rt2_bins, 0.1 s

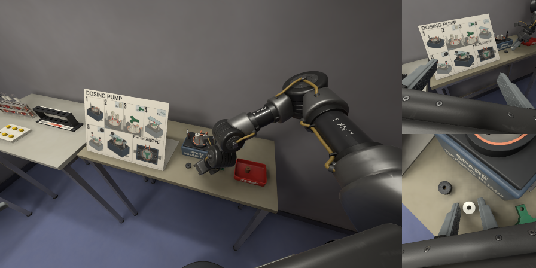R 513 -119 887, 47 19 -86, 38 -93 0, 32. L 446 468 1083, 63 -76 -15, -76 -56 -34, 110. Head -14 44. Camera 130 -19 1468, 70 -17 -70, -24 -97 0

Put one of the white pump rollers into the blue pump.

0 127 128 128 128 128 128 224 128 128 128 128 128 128 0 128 128
